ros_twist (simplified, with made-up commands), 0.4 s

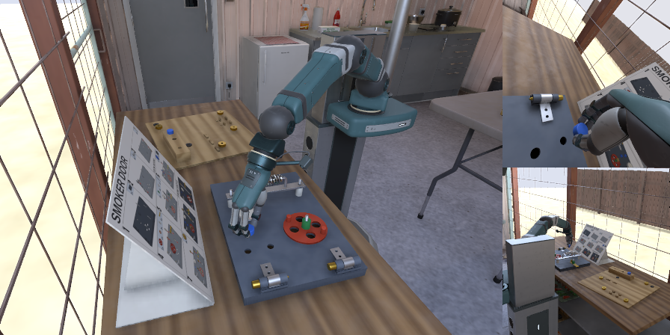R 496 -631 105, 0 0 -100, 55 -83 0, 18, tips 15 31 124, 23 64 125, 6 64 125. Base. Camera 975 -803 581, -80 29 -53, 33 94 1

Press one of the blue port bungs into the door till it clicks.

twist: {linear: {x: -0.003, y: 0.001, z: -0.077}, angular: {x: 0.00, y: 0.01, z: -0.01}}
gripper: {position: 0.003}
thumb: {thumb_x: 0.000, thumb_y: 0.000, thumb_z: 0.000}
index: {index_x: -0.002, index_y: -0.002, index_z: 0.001}
middle: {middle_x: 0.000, middle_y: 0.000, middle_z: 0.000}
cmd_vel: {linear: {x: 0.000, y: 0.000}, angular: {z: 0.002}}
